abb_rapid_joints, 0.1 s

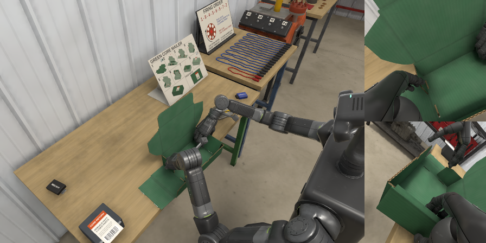R joints 57 23 -39 71 79 -82 -60, 561 -112 828, 5 6 -100, 6 100 6, 38, tips 17 25 123, 21 78 126, 4 78 125, -13 76 121, -27 74 109. L joints 44 13 -19 105 27 -105 30, 524 125 894, -14 -20 -97, -99 6 13, 96, tips 15 12 123, 21 -106 124, 4 -110 125, -13 -106 122, -28 -104 102. Torso joints 248. Base. Camera 152 605 1796, 43 -56 -71, -79 -61 0
T_ROB_R: MoveAbsJ [57.4,23.4,-38.9,70.8,79.1,-82.3,-59.8], vmax, fine, tool0;
T_ROB_R: g_MoveTo 37.8;
T_ROB_R: Set_thumb [17.0,25.3,123.3];
T_ROB_R: Set_index [20.9,78.1,125.6];
T_ROB_R: Set_middle [3.8,78.0,124.7];
T_ROB_R: Set_ring [-13.1,76.1,121.4];
T_ROB_R: Set_little [-27.0,74.5,109.1];
T_ROB_L: MoveAbsJ [43.9,13.0,-18.6,104.8,26.8,-104.8,29.7], vmax, fine, tool0;
T_ROB_L: g_MoveTo 96.0;
T_ROB_L: Set_thumb [14.7,12.1,122.6];
T_ROB_L: Set_index [21.2,-105.8,124.2];
T_ROB_L: Set_middle [3.9,-110.3,124.6];
T_ROB_L: Set_ring [-12.8,-106.5,122.0];
T_ROB_L: Set_little [-27.6,-104.1,102.4];
Set_torso [247.9];
Set_base [0.0,0.0,0.0];

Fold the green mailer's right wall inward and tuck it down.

T_ROB_R: MoveAbsJ [57.3,23.4,-39.0,70.8,79.0,-82.3,-59.7], vmax, fine, tool0;
T_ROB_R: g_MoveTo 53.4;
T_ROB_R: Set_thumb [15.3,14.7,124.0];
T_ROB_R: Set_index [20.9,83.1,125.6];
T_ROB_R: Set_middle [3.9,83.3,125.6];
T_ROB_R: Set_ring [-12.1,81.1,121.4];
T_ROB_R: Set_little [-27.0,79.5,109.0];
T_ROB_L: MoveAbsJ [43.8,12.9,-18.6,104.5,27.0,-105.0,29.7], vmax, fine, tool0;
T_ROB_L: Set_thumb [14.7,12.2,122.6];
T_ROB_L: Set_index [21.1,-106.2,123.8];
T_ROB_L: Set_middle [3.2,-112.1,124.4];
T_ROB_L: Set_ring [-12.7,-106.4,122.0];
T_ROB_L: Set_little [-27.6,-103.7,103.1];
